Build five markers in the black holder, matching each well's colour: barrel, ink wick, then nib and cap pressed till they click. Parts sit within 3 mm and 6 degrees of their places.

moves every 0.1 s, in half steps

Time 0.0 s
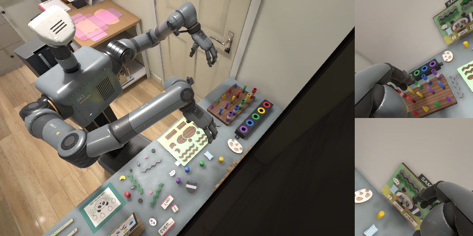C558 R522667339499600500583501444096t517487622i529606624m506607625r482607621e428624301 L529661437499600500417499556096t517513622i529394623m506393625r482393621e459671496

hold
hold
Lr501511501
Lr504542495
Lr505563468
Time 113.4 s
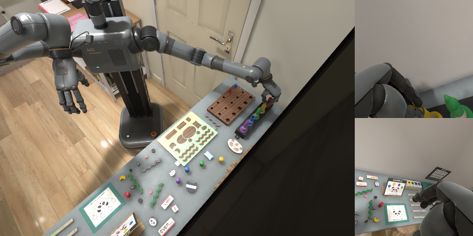C558 R416627351500600501508501400096t517487622i529606623m506607625r482607621e331608389 L620710402497600496412499547003t517464623i524446624m506442625r486457556e528681465

L498484501
Lt501488497i500504499m500508497
hold
hold
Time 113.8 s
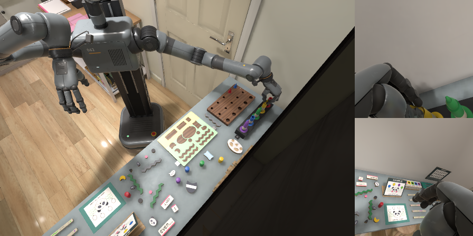C558 R416626351500600501508501400096t517487622i529606623m506607625r482607621e331608389 L619708403497600496412499547004t517464624i524445625m506442625r486457556e528681465

Lt501488496
hold
hold
hold
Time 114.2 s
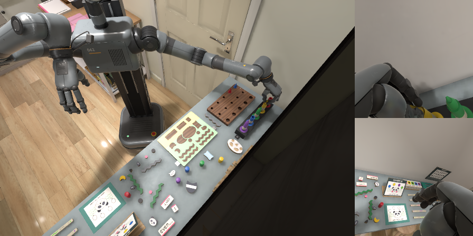C558 R416627351500600501508501400096t517487622i529606623m506607625r482607621e331608389 L620708402497600496412499547004t517464624i524445625m506442625r486457556e528681465

hold
hold
hold
Lt501487496i500506498m500509496
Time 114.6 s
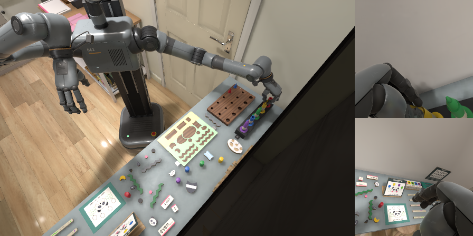C558 R416627351500600501508501400096t517487622i529606623m506607625r482607621e331608389 L620708402497600496412499547003t517464624i524445625m506442625r486457556e528681465

L500500500
L500504500
L500506500t501493498i500503499m500504498
L498508501t500499500i500499500m500499500
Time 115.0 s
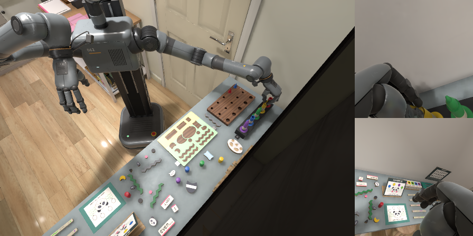C558 R416627351500600501508501400096t517487622i529606623m506607625r482607621e331608389 L620709402497600496412499547004t517464624i524445625m506442625r486457556e528681465

Lt500501500
Lt500501500i500498500m500498500
L500500500t500502500i500498500m500498500
Lt500503500i500497500m500497500
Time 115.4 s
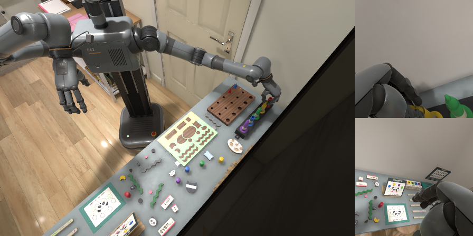C558 R416627351500600501508501400096t517487622i529606623m506607625r482607621e331608389 L620710403497600496412499547009t517466624i524443625m506439625r486457556e528681465

Lt500507500i501490500m500492500r500502504
Lt500507499i501488499m500490499r500503506
L500498500i501491499m500494499r500502507
L500484500i500498500m500500499r500500506e504490505
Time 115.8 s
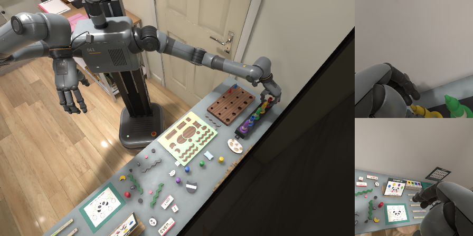C558 R416627351500600501508501400096t517487622i529606623m506607625r482607621e331608389 L620710402497600496412499547025t517473623i525432624m506431625r487460562e528681465

L498466501t500501500m500502500r500500504
L498438501
L495416504r500500501
L475432520500502500500r500500501
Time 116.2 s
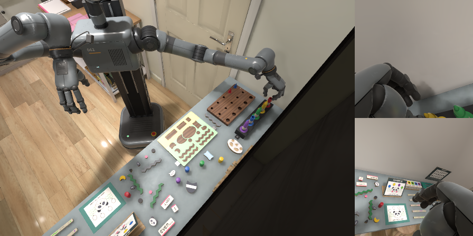C558 R416627351500600501508501400096t517487622i529606623m506607625r482607621e331608389 L619695403497600496412500548024t517474623i525433624m506432624r487460566e530676465

L453470544502504499500
L440506563502506499500
L434528573503506500500
L434538575503504500500
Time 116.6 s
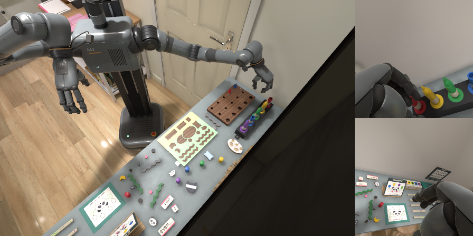C558 R416627351500600501508501400096t517487622i529606623m506607625r482607621e331608389 L608696415498600497414500550024t517474623i525433624m506433624r487460567e524685478

L432540574503504500500
L431540572503506500500e437542573
L431540572503506500500
L431540572503506500500
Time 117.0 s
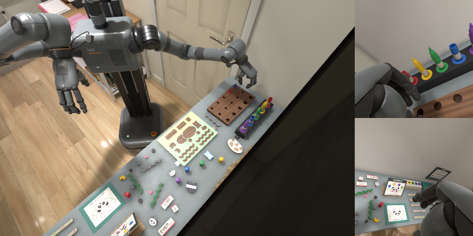C558 R416627351500600501508501400096t517487622i529606623m506607625r482607621e331608389 L591705432500600499416500554024t517474623i525433624m506433624r487460567e510695493

L433542571503506500500
L445554557502504499500
L461568541
L481580521501502502500
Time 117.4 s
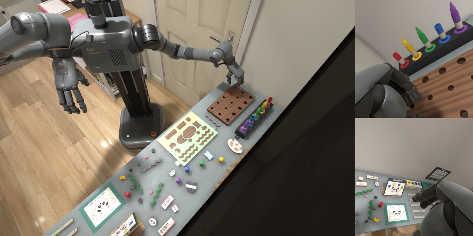C558 R416626351500600501508501400096t517487622i529606623m506607625r482607621e331608389 L581717443501600499417501556024t517474623i525433624m506433624r487460567e494701503

L495584506t500498500i500501500m500502500
L501570502t500495500i500504500m500505500
L500550500
L499526498t500498500i500501500m500501500
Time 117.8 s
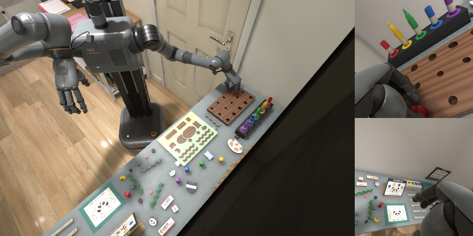C558 R416627351500600501508501400096t517487622i529606623m506607625r482607621e331608389 L581730444500600500417500556017t517470623i525436624m506437625r487460567e488704503

Lt501494499i500503500m500503499r500500498
L500500500t501500500i500499500m500501500r500501500
Lt500497499i500502499m500502499r500500499
Lt500502500i500501500m500499500r500500501
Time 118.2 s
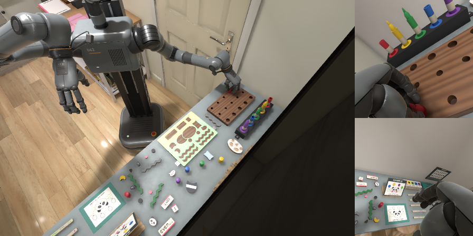C558 R416627351500600501508501400096t517487622i529606623m506607625r482607621e331608389 L581731444500600500417500556013t517467623i525437624m506438624r487460566e488705502

Lt499500501m500501501
L497498500t500502501i500503501m500503501
L496498498i500504500m500504500
Lt500501500i500505500m500506500
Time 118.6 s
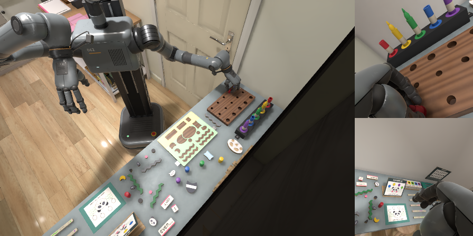C558 R416627351500600501508501400096t517487622i529606623m506607625r482607621e331608389 L580731443500600500417500556011t517469624i525441625m506441625r487460567e488705502

Li499506500m500505500
Lm500505500
L500498500t500498499i500501499m500501499
L500486500t500493499i500502499m500502499r500500499
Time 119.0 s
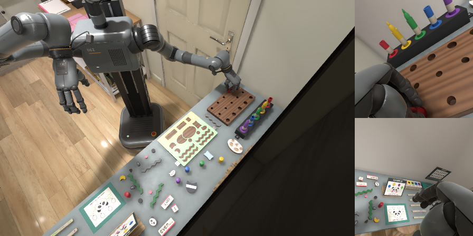C558 R416627351500600501508501400096t517487622i529606623m506607625r482607621e331608389 L580730443500600500417500556009t517470624i524444625m506445625r487460567e488705502

L502470499t501489497i500503498m500503498r500500497
L522454486500496500500t501491498
L546444471499494498500t501492498i500505499m500505498r500500497
L568448458499492498500t500495499i500504499m500504499r500500497
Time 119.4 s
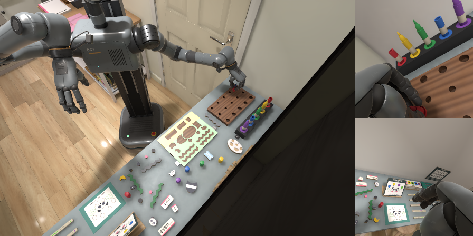C558 R416626351500600501508501400096t517487622i529606623m506607625r482607621e331608389 L587720439500600499416501554006t517468623i524444625m506445625r487460563e495702500

L579456452499490498500r500500497
L582460450499490498500t500494499r500500497
L581462451499490498500t501492498m500503498r500499498
L582462453499490498500t501491498m500504498r500499498
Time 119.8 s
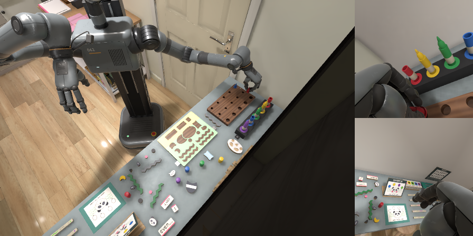C558 R416627351500600501508501400096t517487622i529606623m506607625r482607621e331608389 L605712428500600499412501547007t517468624i524445624m506445625r487459560e512696488

L584462452498490497500r500499498
L582464450498490497500r500499498
L582466453499490496500i500504499
L574472459499492496500r500499499
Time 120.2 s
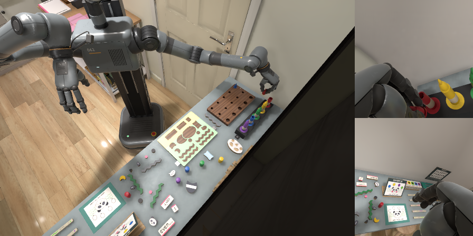C558 R416627351500600501508501400096t517487622i529606623m506607625r482607621e331608389 L621705419501600498409502542006t517467624i524444625m506445625r487458558e525685473

L561482465498492497500
L540502476
L519518489
L508520497t500493498m500504498
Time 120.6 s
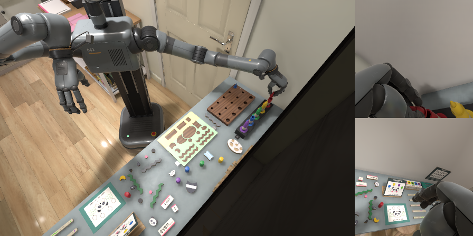C558 R416627351500600501508501400096t517487622i529606623m506607625r482607621e331608389 L630706413502600497408503539006t517467624i524444625m506445625r486457557e529678464

Lt500494498i500503499m500503498
Lr500500501
hold
Lt501493498m500504498r500501502
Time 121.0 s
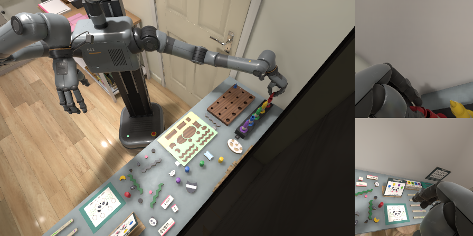C558 R416627351500600501508501400096t517487622i529606623m506607625r482607621e331608389 L630706413503600497408503539007t517468624i524444625m506445625r487458558e529678464

L503506498502500503500t501489497i500505498m500506498r500500501
L506510495503500508500r500500499
L505514496t501488497i500506498m500506497
L500520497
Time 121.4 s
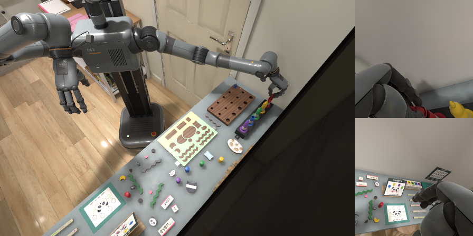C558 R416627351500600501508501400096t517487622i529606623m506607625r482607621e331608389 L631709413499600499408500539006t517467624i524445625m506445625r487458557e530676461

L500532500
L500540500
L498546501t501488496m500506497r500499499
L501556502t501486496i499507497m500507497
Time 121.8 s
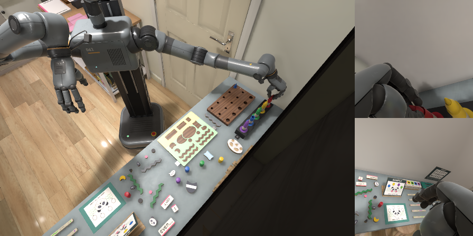C558 R415626351500600501508501400096t517487622i529606623m506607625r482607621e331608389 L631711412501600498408502539006t517467623i524445625m506445624r486457557e530677461

L504556502t502484495i499508497m500508497
L504552502
L502536503
L502516503
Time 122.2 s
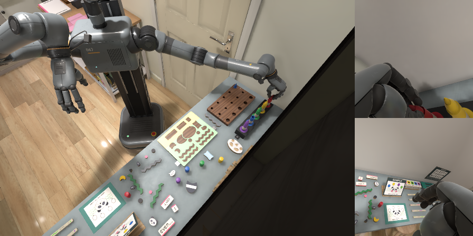C558 R415627351500600501508501400096t517487622i529606623m506607625r482607621e331608389 L631711412501600498408502539006t517467623i524444625m506445625r486457556e530677460

L504500502
L502486503
L500482503
Lt501489497i500506498m500506497
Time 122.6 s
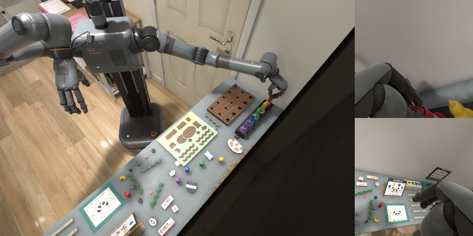C558 R416627351500600501508501400096t517487622i529606623m506607625r482607621e331608389 L631709413499600499408500539005t517466623i524444625m506445625r486457556e530676461

hold
hold
hold
L500506500
